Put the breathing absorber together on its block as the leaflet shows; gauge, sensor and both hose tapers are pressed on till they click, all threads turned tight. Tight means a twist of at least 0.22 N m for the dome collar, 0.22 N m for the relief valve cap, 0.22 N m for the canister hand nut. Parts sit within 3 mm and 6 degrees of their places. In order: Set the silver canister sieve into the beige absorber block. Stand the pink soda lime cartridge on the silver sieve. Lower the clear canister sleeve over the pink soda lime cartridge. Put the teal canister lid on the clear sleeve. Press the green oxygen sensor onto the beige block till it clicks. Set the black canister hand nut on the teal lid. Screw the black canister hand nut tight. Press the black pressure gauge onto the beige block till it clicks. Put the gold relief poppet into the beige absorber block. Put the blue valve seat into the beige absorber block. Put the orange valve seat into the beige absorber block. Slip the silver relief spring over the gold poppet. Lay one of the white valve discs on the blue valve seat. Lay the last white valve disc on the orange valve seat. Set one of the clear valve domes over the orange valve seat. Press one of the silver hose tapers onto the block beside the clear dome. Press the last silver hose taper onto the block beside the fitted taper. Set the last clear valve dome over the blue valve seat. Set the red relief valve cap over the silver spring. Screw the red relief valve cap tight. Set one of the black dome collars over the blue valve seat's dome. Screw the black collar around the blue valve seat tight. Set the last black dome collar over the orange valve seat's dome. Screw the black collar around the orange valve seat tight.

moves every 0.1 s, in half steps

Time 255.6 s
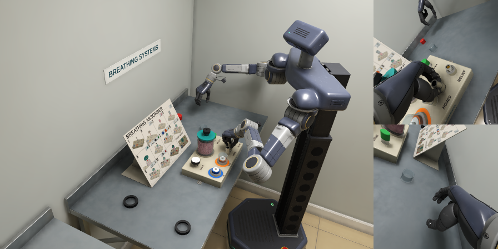C534 R537752688500600500422500438053t515513624i524581625m506581625r491541566l478540559e632695700 L570759584498600506555506417010t513467624i524442625m504441624r490457556l478458551e579710480

hold
hold
L501518498t508460479i496522490m502517492l500500499
L501508498t507464482i497520491m502515493
L502504499t506467485i496519492m501514493
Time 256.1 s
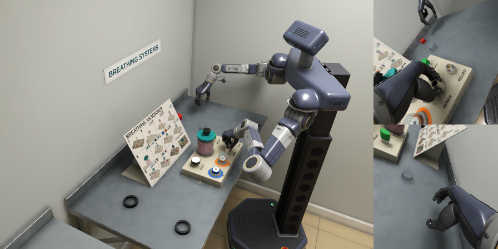C534 R537752688500600500422500438053t515513624i524581625m506581625r491541566l478540559e631695700 L570759583497600505555506417011t514467624i526442626m507440624r490457556l478458551e579710480

L506500500t504469487i493516494m498514494
L506496502t504470488i492514495m498513494
Lt504471488i494515494
L502498499t505472489m499513494
Lt504478493i497511496m500510496
L502500499t501493498i500504499m500503499
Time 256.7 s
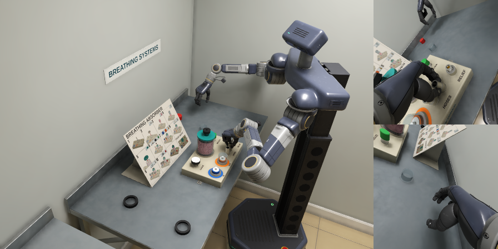C534 R536752688500600500422500438053t515513624i524581625m506581625r491541566l478540559e632695700 L570759584499600505555505417013t513468624i524441626m507440625r490457556l478458550e578710480

L502502499t500501500i501499500m500499500
Lt500502500i500498500m500498500
Lt500503500i500497500m500497500
Lt501504500i500496500m500496500
Lt502506500i499490500m500492500r500502503l500502504
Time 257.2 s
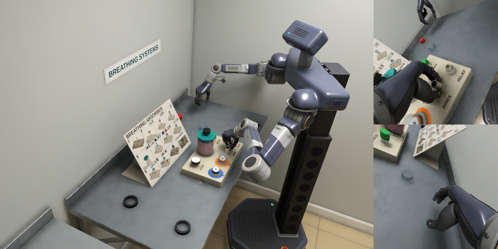C534 R536752688500600500422500438053t515513624i524581625m506581625r491541566l478540559e632695700 L570759584498600504555505417022t513473624i525437626m506435625r490457556l478458551e578710480

Lt502504500i499493499m500495500r500501503l501503504
Lt501501500m500498500r500502506l500501504
L501496498r500501503l500500502
L501484498l500500502
L502470499r500500502
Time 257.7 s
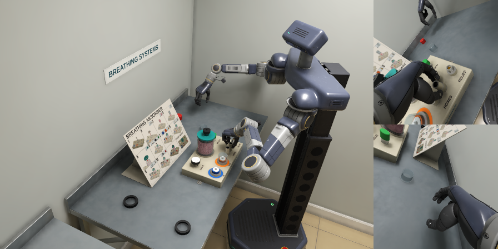C534 R536752688500600500422500438053t515513624i524581625m506581625r491541566l478540559e632695700 L570757584498600504555505417029t515475624i524431625m506431625r490459561l478460556e578709480

L502456501i500501500l500500502e480478505
L498448508r500500502e471474515
L477462540r500500502l501500502e455484546
L461484572498500499500t500504500i500496500m500496500r500500502e444494581
L450500590t500513500i500487500m500487500r500500502e446496596
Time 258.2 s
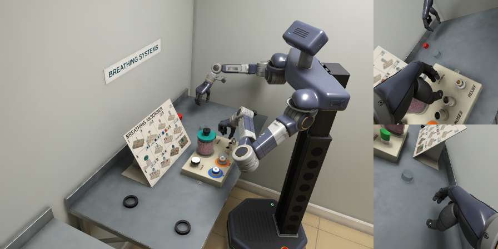C534 R536752688500600500422500438053t515513624i524581625m506581625r491541566l478540559e632695700 L564748595499600503555503417032t514477624i524430625m506429625r490459565l479460558e568705490

L449508594498500499500t501513500i500486500m500487500l500500501e457498594
L449512592r500501501e466496592
L450512590500500500500l500501501e473492590
L450514588i500499500e479488590
L448516590499500502500t500501500
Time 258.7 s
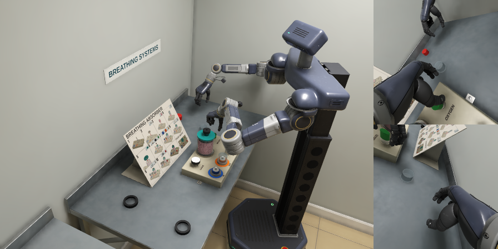C534 R536752688500600500422500438053t515513624i524581625m506581625r491541566l478540559e632695700 L550752620500600502555501417056t515488624i524418625m506418626r490460566l478461560e559703516

L448518590499500502500
L448520588
L452530581499500502500
L460538568499500502500e512494582
L472538542
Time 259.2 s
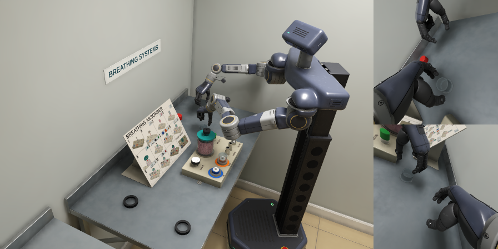C534 R536752688500600500422500438053t515513624i524581625m506581625r491541566l478540559e632695700 L538759642501600500555499416056t515489624i524417625m506418626r490460566l478461560e560701540

L485532519
L493520502
L499506498
hold
L501500496500500500500
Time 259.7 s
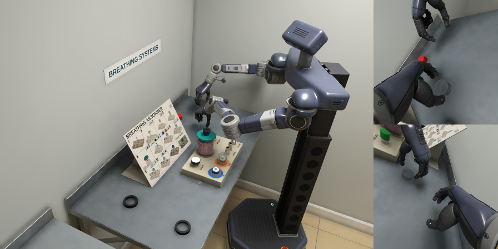C534 R536752688500600500422500438053t515513624i524581625m506581625r491541566l478540559e632695700 L536763644500600500555500416056t515489624i524417625m506418626r490460566l478461560e561702544

hold
hold
L502512499
L502526499t500495500i500504500m500505500
L503530497i500505500
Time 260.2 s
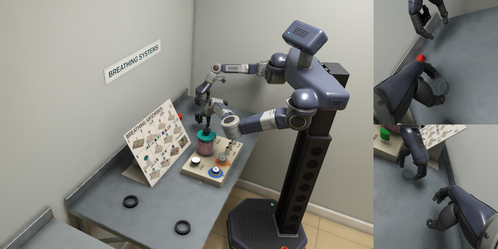C534 R536752688500600500422500438053t515513624i524581625m506581625r491541566l478540559e632695700 L536767644500600500555500416052t515487624i524419625m506420626r490460566l478461560e562703544

L501526496t500495500i500505500m500505500
L501514498t500496500i500505500m500506500
L502504499t500496500i500505500m500505500
Lt500501500i500505500m500506500
Lt499500500i499500500m500501499
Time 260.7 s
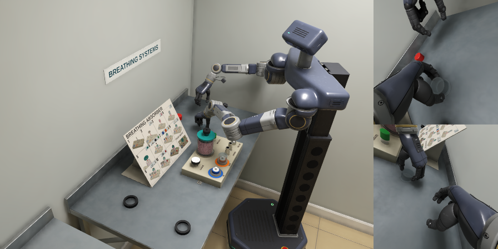C534 R536752688500600500422500438053t515513624i524581625m506581625r491541566l478540559e632695700 L536770644500600500555500416044t515485625i524426625m506427626r490460566l478461560e563705545

Lt500491499i499502500m500504499r500500499l500500499
Lt501482497i499505499m500506498r500500497l501500497
Lt502478495i499509498m500509497
Lt501480496i499510498m500510497r500500497l501499497
L503496497t501480496i499511498m499512497r500500497l501499497
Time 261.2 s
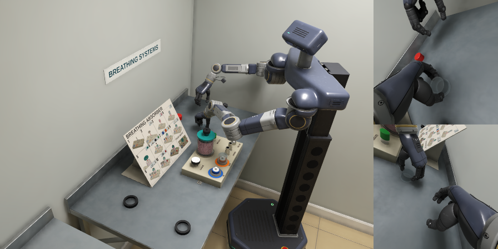C534 R536752688500600500422500438053t515513624i524581625m506581625r491541566l478540559e632695700 L536770644500600500555500416041t515482624i523426625m507426625r490460563l479461556e563705545

L502482499r500500497
L502462499r500500497l500500498
L503436495m500511497r500500497l500500498e483468494
L507416487500502500500
L516410469500504500500
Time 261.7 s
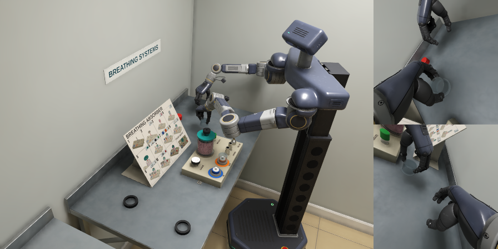C534 R536752688500600500422500438053t515513624i524581625m506581625r491541566l478540559e632695700 L537757643500600500554500416041t515482624i523426625m506427626r491460559l479460553e559699542

L528416447498504499500r500499498l500499499
L539436428500504500500e481482429
L550460412500504500500e489494416
L554480404499504498500r499499499l500499499e498506411
L554492402499504498500e509512411
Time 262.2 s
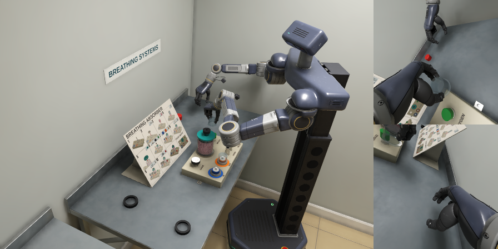C534 R536752688500600500422500438053t515513624i524581625m506581625r491541566l478540559e632695700 L548742621500600500551500414041t515482624i523426625m506427626r490459557l478459551e556697522

L554498402500504500500e515514409
L554500402498504499500r500498499e520510408
L555500401499504498500e528510408
L551498400499506498500e538508402
L543498398e547504399
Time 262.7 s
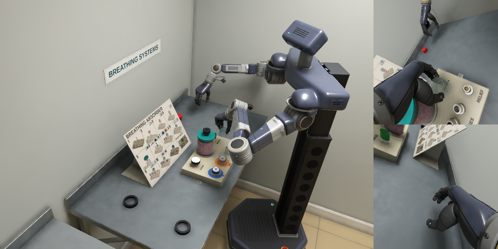C534 R536752688500600500422500438053t515513624i524581625m506581625r491541566l478540559e632695700 L562742594500600500547500412041t515482624i523426625m506427626r490457556l478459551e563700496

L535498396500504500500e558496395
L526500391500504500500e574490391
L516498391498504499500e584478390
L499498392499504498500e593464398
L482498394501504498500e598452410
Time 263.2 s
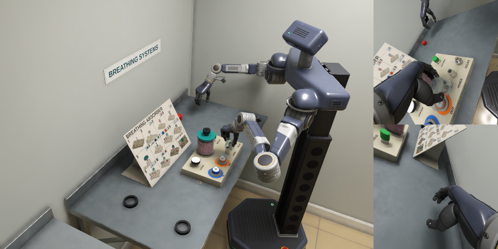C534 R537752688500600500422500438053t515513624i524581625m506581625r491541566l478540559e632695700 L565742566500600500544500410041t515482624i523426625m506427626r490457556l478459551e584695467

L462498399500504500500
L446498405498504499500
L439502410498504499500
L437508416500504500500
L446522428500504500500
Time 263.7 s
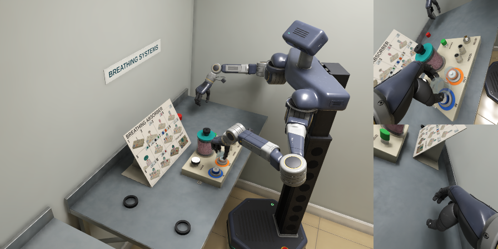C534 R536752688500600500422500438053t515513624i524581625m506581625r491541566l478540559e632695700 L550743541500600500542500409041t515482624i523426625m506427626r490457556l478459551e603687454

L461536444500504500500
L481540470
L494534490
L502520499
L502506501
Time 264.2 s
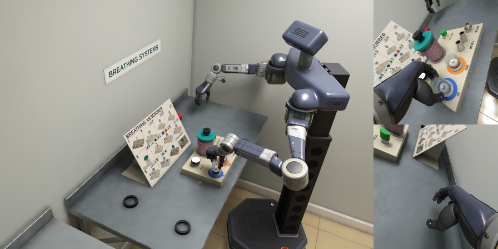C534 R536752688500600500422500438053t515513624i524581625m506581625r491541566l478540559e632695700 L546751535500600500540500408041t515482624i523426625m506427626r490457556l478459551e606692454

hold
hold
hold
L502502499
L502506499e498498499
L502510499e496496501
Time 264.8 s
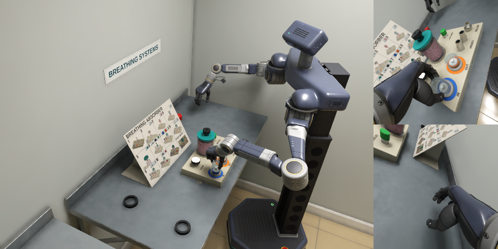C534 R536752688500600500422500438053t515513624i524581625m506581625r491541566l478540559e632695700 L546752536500600500540500408041t515482624i523426625m506427626r490457556l478459551e606692454

L502508499e498502501
L502508499
L502506499
hold
hold
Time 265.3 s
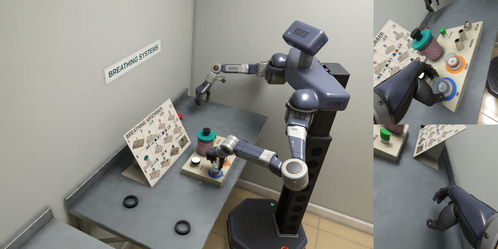C534 R537752688500600500422500438053t515513624i524581625m506581625r491541566l478540559e632695700 L546753536500600500540500408041t515482624i523426625m506427625r490457556l478459551e606693454

L500500500
hold
hold
L502502501
hold
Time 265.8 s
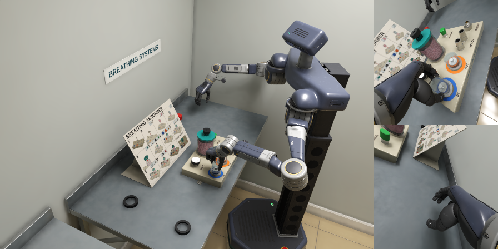C534 R536752688500600500422500438053t515513624i524581625m506581625r491541566l478540559e632695700 L546753536500600500540500408041t515482624i523426625m506427626r490457556l478459551e606693455

L502504499
hold
L503500497t500479496
L502500499
hold
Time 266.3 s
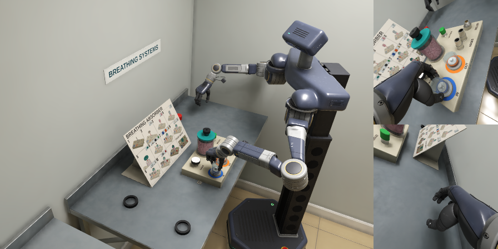C534 R536752688500600500422500438053t515513624i524581625m506581625r491541566l478540559e632695700 L546754536500600500540500408041t515482624i523426625m506427626r490457556l478459551e606693455

hold
hold
L502502499
L502506499
L502508499
L501508498t501484497i499508499m500508498
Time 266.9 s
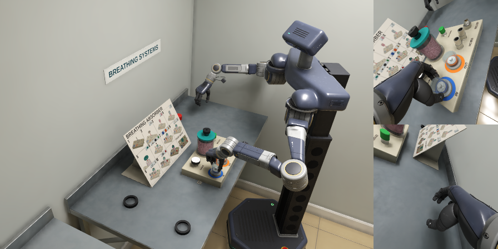C534 R536752688500600500422500438053t515513624i524581625m506581625r491541566l478540559e632695700 L546756536500600500540500408041t514482624i523427625m506427626r490457556l478459551e606694455

Lt500495499i500503499m500503499
Lt500501500i500499500m500499500
Lt500502500i500498500m500498500
Lt500503500i500496500m500497500
Lt500504500i500496500m500496500
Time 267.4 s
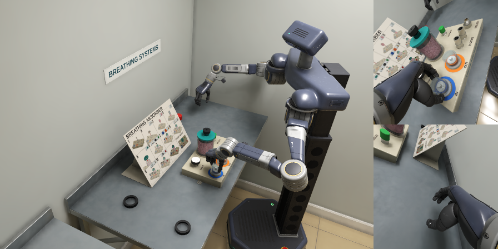C534 R536752688500600500422500438053t515513624i524581625m506581625r491541566l478540559e632695700 L546756536500600500540500408047t514486624i523423625m506424626r490457556l478459551e606694455

Li500495500m500494500r500502504l500500503
Lt500501500i500497500m500496500r500501504l500501503
Lr500502507l501502506
Ll500501503
Lt501500500r500500504l500500503
